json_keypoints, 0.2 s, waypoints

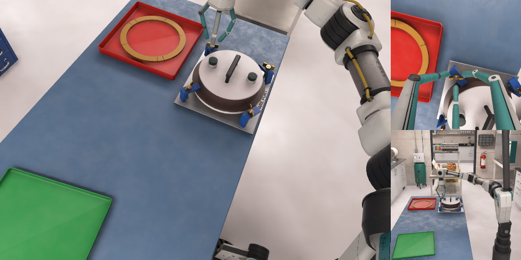R 566 -616 98, 0 0 -100, -96 30 0, 38, tips 0 -26 199, 21 13 199, -22 13 199. Base. Camera 391 166 794, 11 -51 -85, -92 -38 10
{"arm": {"points": [565.1, -615.5, 218.2, 593.1, -624.1, 98.3, 538.1, -607.1, 98.0], "thumb": [0.0, -25.6, 199.4], "index": [21.1, 12.5, 199.3], "middle": [-21.9, 12.5, 199.5]}, "base": [0.0, 0.0, 0.000]}

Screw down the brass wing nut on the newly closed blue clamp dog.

{"arm": {"points": [567.2, -615.0, 208.4, 594.7, -623.6, 88.5, 540.1, -606.0, 88.4], "thumb": [0.0, -24.9, 199.4], "index": [21.9, 12.4, 199.6], "middle": [-22.3, 13.1, 199.5]}, "base": [-0.1, 0.6, 0.000]}
